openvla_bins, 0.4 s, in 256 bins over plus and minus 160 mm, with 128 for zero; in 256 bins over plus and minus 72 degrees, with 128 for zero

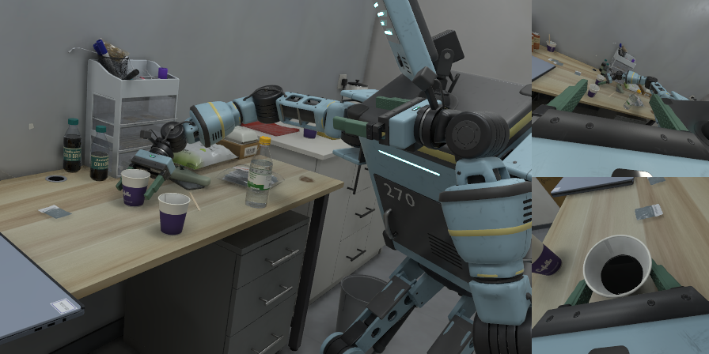R -360 35 1396, -42 73 -53, -89 -25 37, 86. L 168 -112 892, -68 -24 69, 72 -37 58, 110. Camera 547, 14 -94 -30

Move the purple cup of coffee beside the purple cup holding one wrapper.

128 128 128 128 128 128 189 128 128 128 128 128 128 255
